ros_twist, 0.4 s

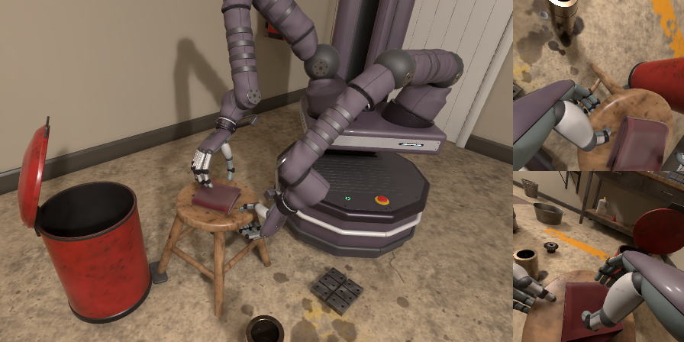R 331 -495 380, 30 13 -95, 72 -68 14, 63, tips 15 3 139, 21 80 140, 4 81 140, -12 81 136, -28 84 121. L 391 -420 297, -60 -72 -35, -49 -1 87, 28, tips 17 -25 139, 21 -70 140, 4 -65 141, -12 -62 135, -28 -66 121. Camera 1108 -394 908, -85 1 -53, -2 100 5

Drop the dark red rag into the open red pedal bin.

right_twist: {linear: {x: 0.001, y: 0.003, z: -0.023}, angular: {x: 0.00, y: 0.00, z: 0.00}}
right_gripper: {position: 0.063}
right_thumb: {thumb_x: 0.000, thumb_y: 0.000, thumb_z: 0.000}
right_index: {index_x: 0.000, index_y: 0.000, index_z: 0.000}
right_middle: {middle_x: 0.000, middle_y: 0.000, middle_z: 0.000}
right_ring: {ring_x: 0.000, ring_y: 0.000, ring_z: 0.000}
right_little: {little_x: 0.000, little_y: 0.000, little_z: 0.000}
left_twist: {linear: {x: 0.000, y: 0.000, z: 0.000}, angular: {x: 0.00, y: 0.00, z: 0.00}}
left_gripper: {position: 0.013}
left_thumb: {thumb_x: 0.000, thumb_y: 0.000, thumb_z: 0.000}
left_index: {index_x: 0.000, index_y: 0.000, index_z: 0.000}
left_middle: {middle_x: 0.000, middle_y: 0.000, middle_z: 0.000}
left_ring: {ring_x: 0.000, ring_y: 0.000, ring_z: 0.000}
left_little: {little_x: 0.000, little_y: 0.000, little_z: 0.000}
